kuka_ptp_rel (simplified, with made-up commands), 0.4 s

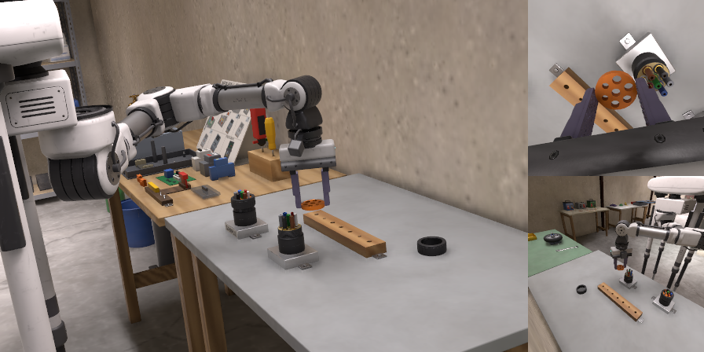R joints -63 97 83 116 -98 -93 -122, 678 36 994, 1 0 -100, -93 36 -1, 47. Torso joints 667. Base. Camera 212 -1230 1408, 27 93 -25, 95 -31 -11

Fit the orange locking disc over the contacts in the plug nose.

PTP_REL {A1 -7.41, A2 1.47, A3 -0.11, A4 5.76, A5 -1.56, A6 1.61, A7 -31.43}
GRIP(35.6)
